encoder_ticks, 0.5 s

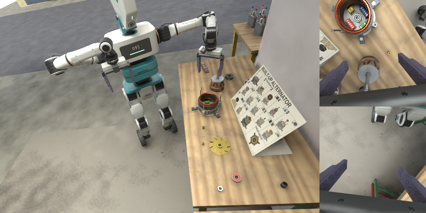R joints 119 46 -88 121 -61 98 -103, 332 -167 277, 0 0 -100, 0 100 0, 128. L joints 114 73 -104 107 -81 96 -19, 412 381 195, 1 0 -100, -80 -60 0, 127. Torso joints 398. Base. Camera 1207 -165 887, -69 15 -71, 37 92 -16
3399,2577,1042,3427,1351,3167,878,128,3349,2877,868,3265,1132,3146,1833,127,398,0,0,2048

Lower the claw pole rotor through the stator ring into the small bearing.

3399,2577,1041,3427,1351,3167,878,128,3361,2989,898,3205,1093,3222,1667,47,398,0,0,2048
